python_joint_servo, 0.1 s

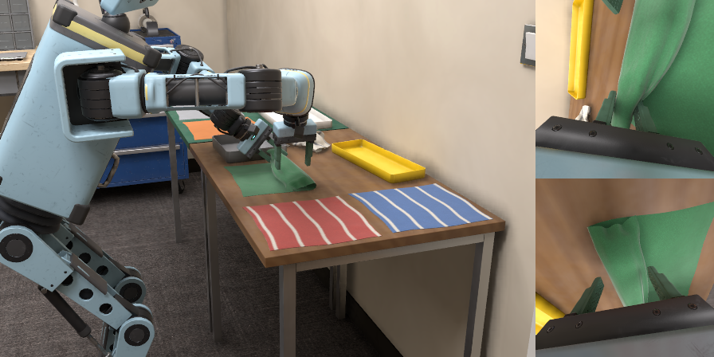R joints 120 19 -103 80 -82 69 -31, 571 -54 836, 1 17 -99, -100 0 -1, 78. L joints 112 31 -111 111 -159 63 13, 576 79 809, 73 -18 -65, -67 0 -75, 30. Torso joints 377. Base. Camera 9 -1609 1381, 28 90 -34, 95 -30 -1
right.servo_j([2.100, 0.336, -1.806, 1.393, -1.428, 1.201, -0.544])
right.gripper.move(0.078)
left.servo_j([1.952, 0.537, -1.930, 1.941, -2.774, 1.093, 0.220])
left.gripper.move(0.030)
torso.move(0.377)
base.move(0.000, 0.000, 0.000)

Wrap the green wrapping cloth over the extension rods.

right.servo_j([2.060, 0.297, -1.803, 1.323, -1.409, 1.206, -0.577])
left.servo_j([1.951, 0.539, -1.929, 1.944, -2.777, 1.092, 0.223])
left.gripper.move(0.024)
